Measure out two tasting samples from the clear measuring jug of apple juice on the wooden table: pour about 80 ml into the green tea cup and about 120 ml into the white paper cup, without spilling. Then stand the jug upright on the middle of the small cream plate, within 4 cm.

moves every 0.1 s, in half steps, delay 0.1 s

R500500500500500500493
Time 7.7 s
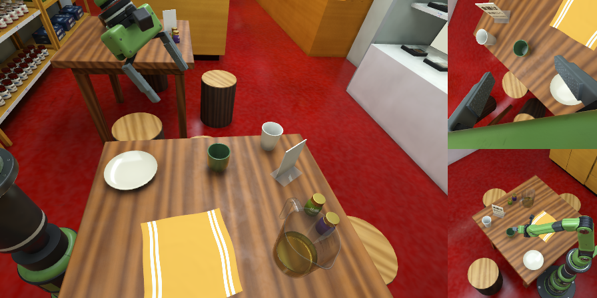C546 R478568372552585498457525413104

R509504494500496500500
R524510485500492500486
R545518471500486502500
R565528459500478502487
R580536450500474498500
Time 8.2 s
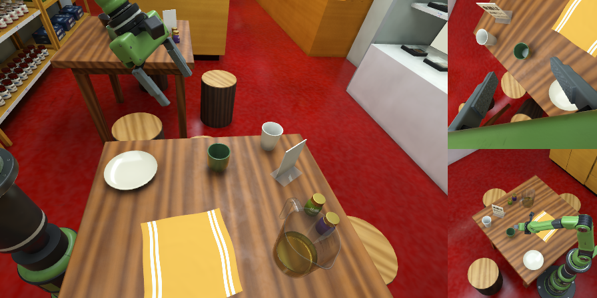C546 R484570368552586502463525411088

R585542443499472496493
R584546441500472492500
R586548439500472490493
R570540450498478488500
R548526464496486491500
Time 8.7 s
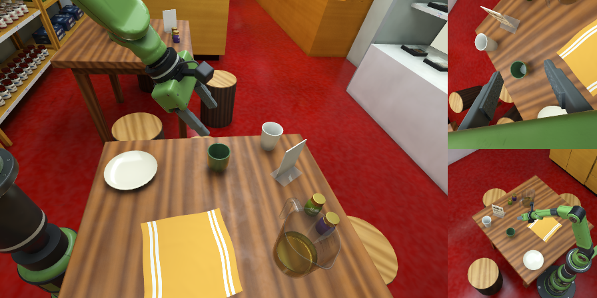C546 R504581354554583514485526404069

R529516480499490494500
R523514483499492494500
R525514483499494494500
R525514481497494493500
R523514483497494493500
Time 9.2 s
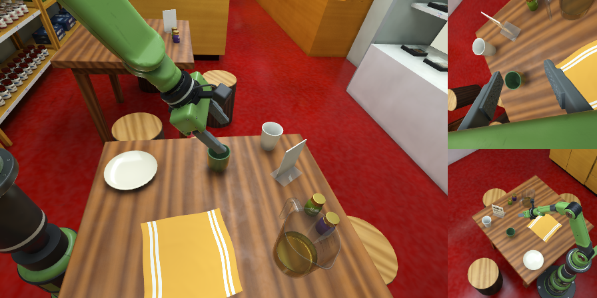C546 R511586349557580518495525403069

R532524476496492489493
R551540460493488483500
R569558444489486476486
R576566441484486470500
R577568443482488469492
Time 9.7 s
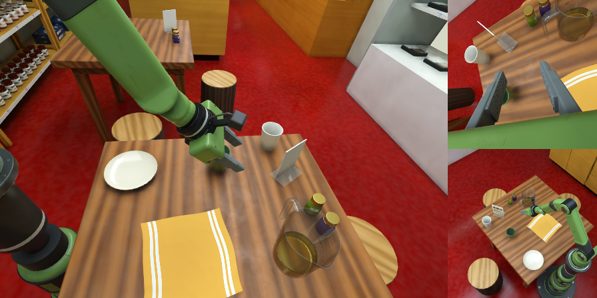C546 R522595340565573519507519402055

R577568445479488467500
R576570453480490469492
R579570467481494475500
R574560482486498482493
R560546497
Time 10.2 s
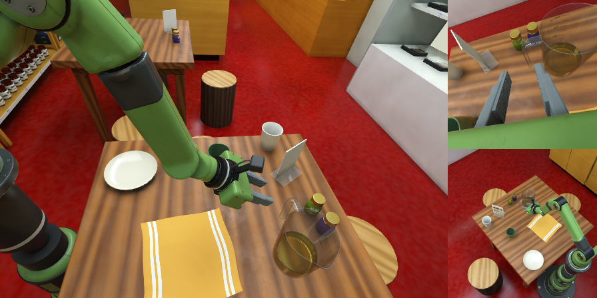C546 R541612328580559514517500401038

R540530505
hold
hold
hold
R509506502
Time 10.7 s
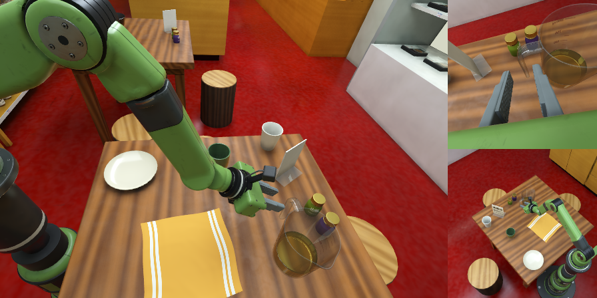C546 R548617328581557513517498401034

R519514504
R532524506500498500500
R540528509
R546534507
R547532509
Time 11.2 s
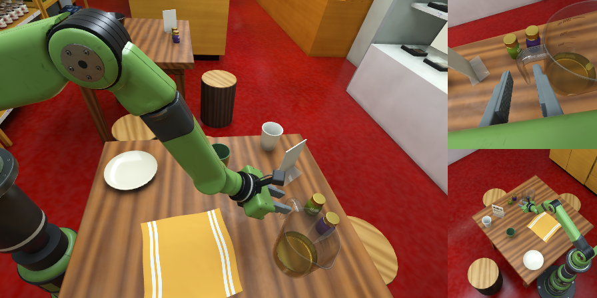C546 R555622329581557513518498402034

R538526507
R525518505
R513510502
R506504501
hold
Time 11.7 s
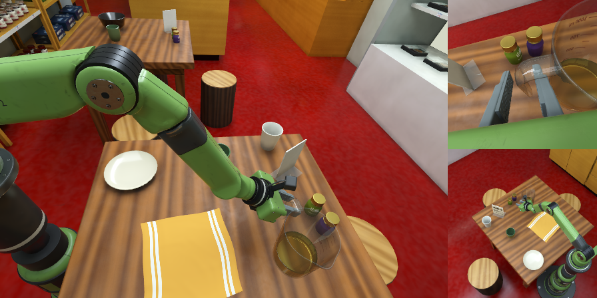C546 R562627331581557513518498402034

R500500500500500500467
hold
hold
hold
hold
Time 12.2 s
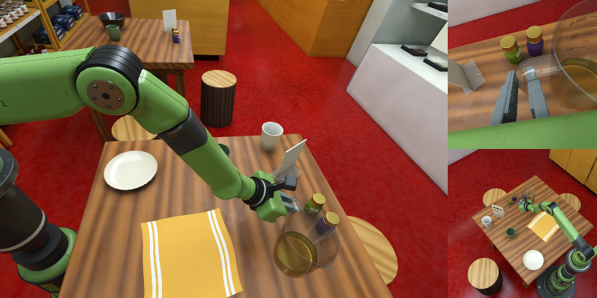C546 R562627331581557513518498402011

hold
hold
hold
hold
hold
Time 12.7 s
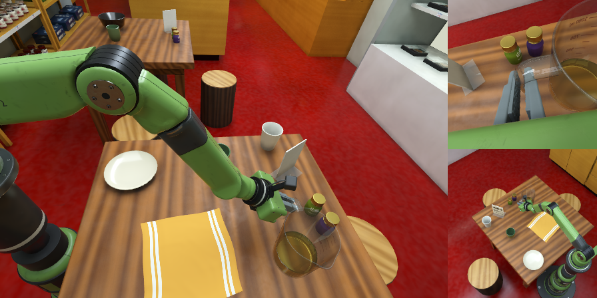C546 R562627331581557513518497402010

R500484500
R498466502
R494440513504500499500
R488424531504498497500
R473418560507494497500
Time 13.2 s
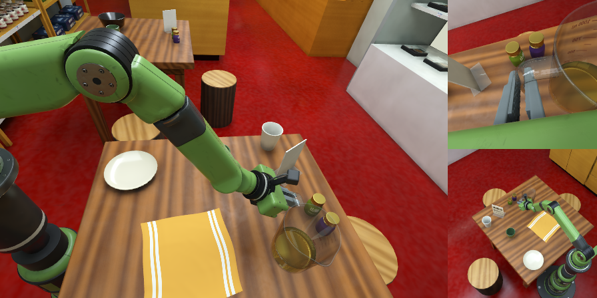C546 R561620332581557515518501402010

R460424581512492500500
R451436597515492501500
R448444600515492501500
R442450603517492503500
R442452603517490503500
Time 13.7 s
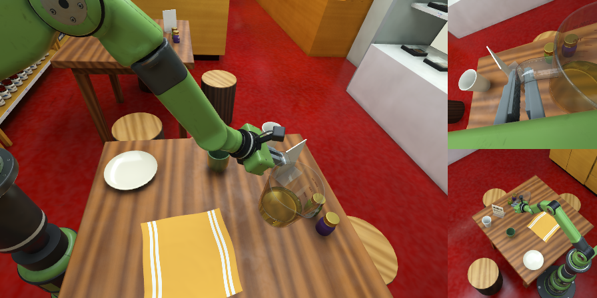C546 R550604353579555526523513404010

R440454603517490503500
R438454603517490503500
R436456602517490503500
R436458602517490505500
R434458602517490505500
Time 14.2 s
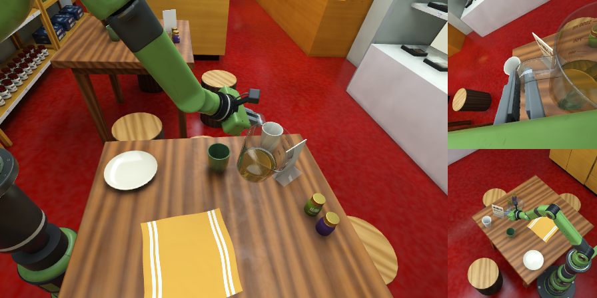C546 R536593379575552541529530409010

R434460600517490505500
R430464601519490504500
R427470599519490504500
R423488596522490506500
R420508591522490508500
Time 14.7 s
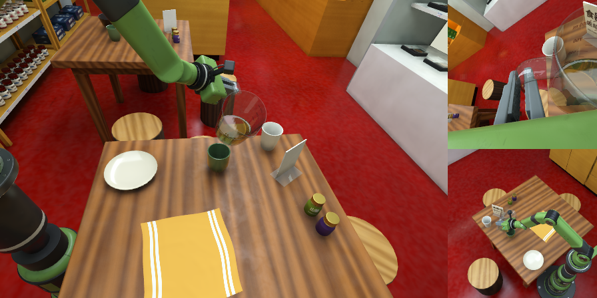C546 R519585404569547555534546418010

R417538579522490510500
R419556564524490510500
R433564541525492512500
R451556522525494512500
R476538505520496510500
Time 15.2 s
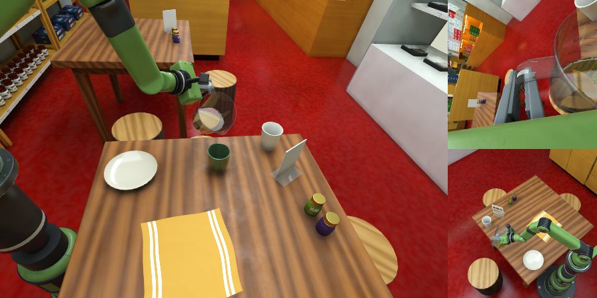C546 R501595420560538570535566434010

R493520495514498508500
R503504493507500503500
hold
hold
hold
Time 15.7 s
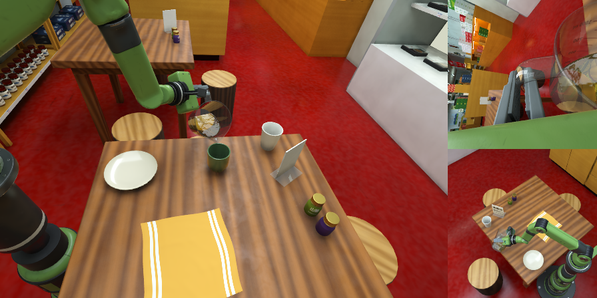C546 R499599420558534574533573441010

hold
hold
R501492494505500503500
R504484489511500506500
R509476482518500507500
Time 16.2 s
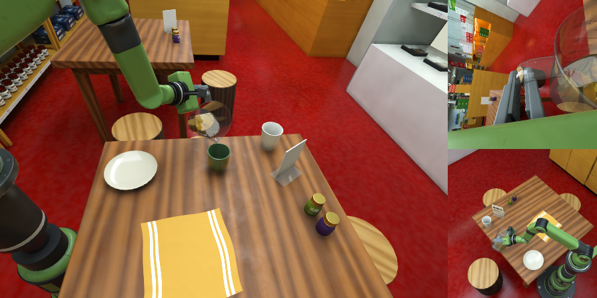C546 R499599419557533575532575442010

R510472480522500508500
R510472478522500510500
R510474478520500510500
R509478482518500507500
R506484487513500504500
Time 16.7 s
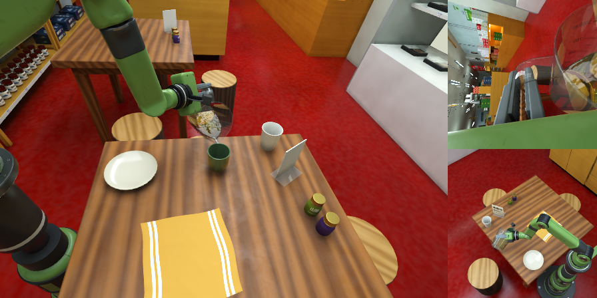C546 R501592414555524580525587457010

R502492491
R501496496502500502500
hold
hold
hold
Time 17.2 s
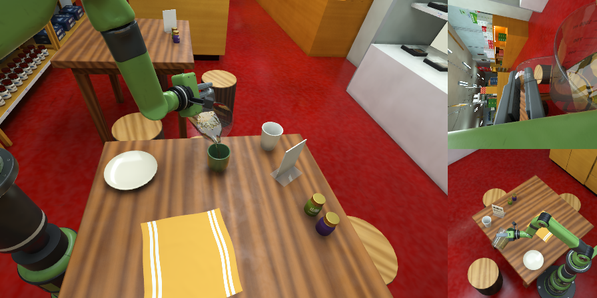C546 R502591413555521581524589461010

R502496500502500500500
R502496498502500502500
R501494496504500501500
R501494496504500501500
R503494495504500501500
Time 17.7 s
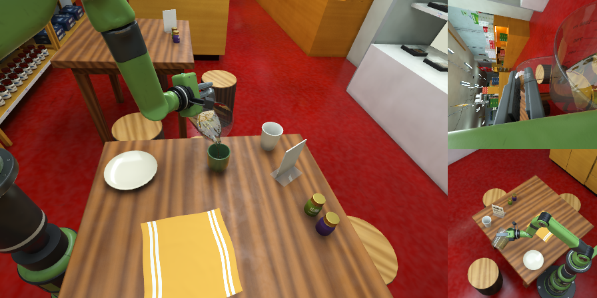C546 R502590413554520581523590463010

R503494495
R503494493502500502500
R501494496504502501500
R501494496504500501500
R501496496504500501500
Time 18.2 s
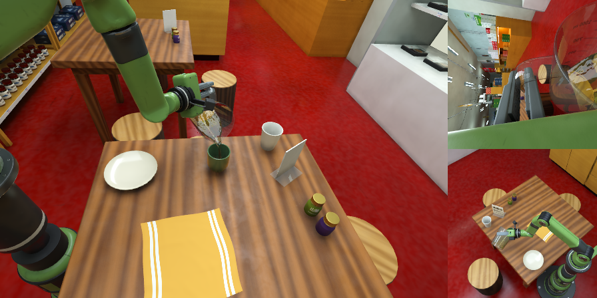C546 R503589411555518582522591465010

R501496496502500502500
hold
R500498500
R500500502
R497506507493500497500
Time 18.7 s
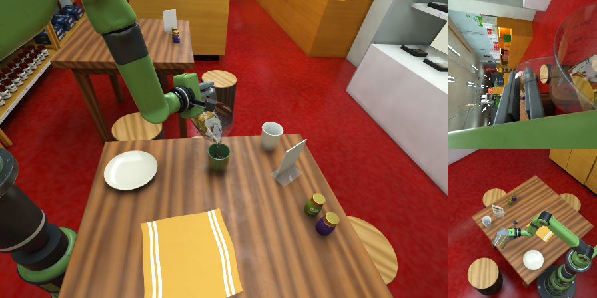C546 R503589411554517582521592467010

R492514514489500494500
R490520520482500491500
R490526522480500492500
R490522522480500492500
R491516518482500493500
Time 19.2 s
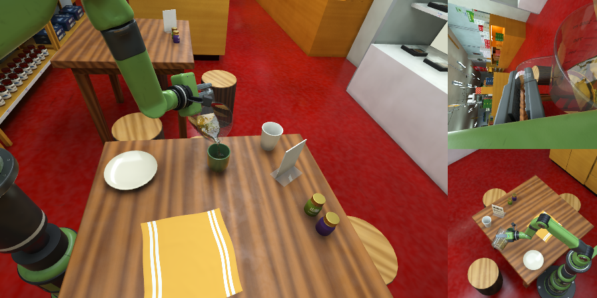C546 R501593415556524579526586455010

R493508516484500493500
R494504511487500494500
R495502507
hold
hold
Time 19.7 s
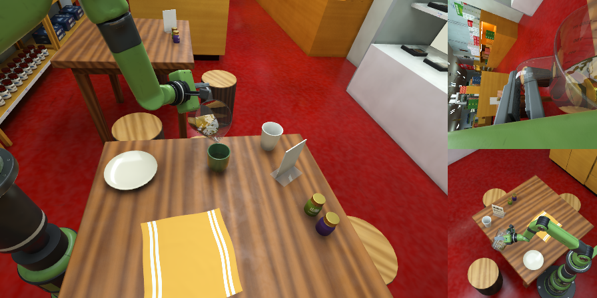C546 R500595418557530576529579447010

hold
hold
R500500500500500498500
hold
hold
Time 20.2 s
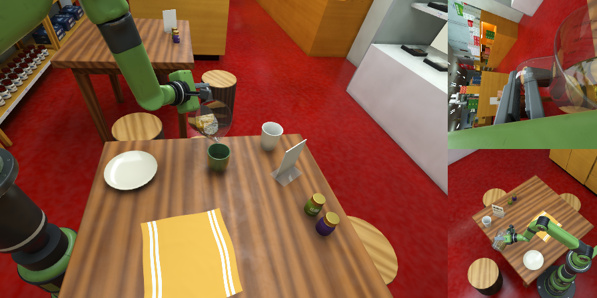C546 R500596418557530577530579447010

R507496505498498500500
R519496513496496499500
R535494526493492497500
R552494539491488496500
R571492550489486494500
